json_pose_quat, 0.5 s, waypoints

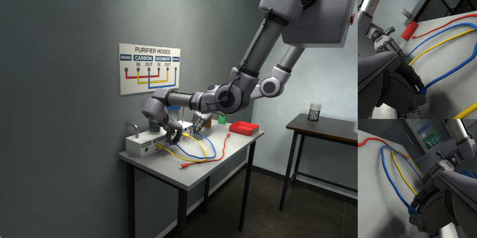R 466 -45 43, 24 36 -90, -24 92 31, 8, tips 14 34 123, 21 58 125, 5 54 124, -12 43 55, -28 41 50. L 465 154 43, 20 -21 -96, 22 96 -16, 7, tips 14 -34 124, 21 -58 125, 5 -55 123, -12 -43 56, -28 -40 51. Base. Camera -129 897 421, 58 -76 -27, -79 -62 4
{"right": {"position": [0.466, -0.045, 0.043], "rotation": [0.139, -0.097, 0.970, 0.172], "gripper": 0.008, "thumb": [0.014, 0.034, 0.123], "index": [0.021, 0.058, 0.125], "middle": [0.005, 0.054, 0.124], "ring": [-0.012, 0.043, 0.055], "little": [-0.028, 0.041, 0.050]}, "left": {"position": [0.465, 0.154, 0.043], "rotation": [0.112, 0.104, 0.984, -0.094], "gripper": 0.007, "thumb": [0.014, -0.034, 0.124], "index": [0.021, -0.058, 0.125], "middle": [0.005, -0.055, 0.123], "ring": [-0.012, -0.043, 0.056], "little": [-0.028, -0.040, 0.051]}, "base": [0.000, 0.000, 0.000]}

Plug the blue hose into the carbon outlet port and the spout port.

{"right": {"position": [0.480, -0.046, 0.043], "gripper": 0.000, "thumb": [0.021, 0.064, 0.110], "index": [0.019, 0.038, 0.116], "middle": [0.005, 0.041, 0.116], "ring": [-0.012, 0.041, 0.057], "little": [-0.028, 0.040, 0.051]}, "left": {"position": [0.479, 0.155, 0.043], "rotation": [0.112, 0.104, 0.984, -0.092], "gripper": 0.000, "thumb": [0.020, -0.064, 0.110], "index": [0.019, -0.038, 0.116], "middle": [0.005, -0.044, 0.116]}}
